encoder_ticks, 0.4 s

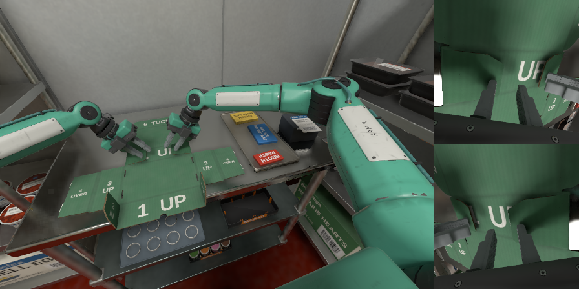R joints 98 28 -104 84 122 -53 45, 666 -18 37, 1 57 -82, -2 -82 -57, 30. L joints 89 35 -92 84 115 -64 40, 667 85 35, -2 -56 -83, -3 -83 56, 29. Torso joints 566. Base. Head -18 40. Camera 136 -26 467, 73 -24 -65, -31 -95 0
3159,2368,863,3002,3434,1447,2565,30,3066,2452,1005,3004,3360,1321,2505,29,566,0,0,2048,1844,2503

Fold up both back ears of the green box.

3279,2392,819,3030,3413,1307,2616,30,3178,2481,965,3022,3330,1185,2546,30,567,0,0,2048,1845,2503
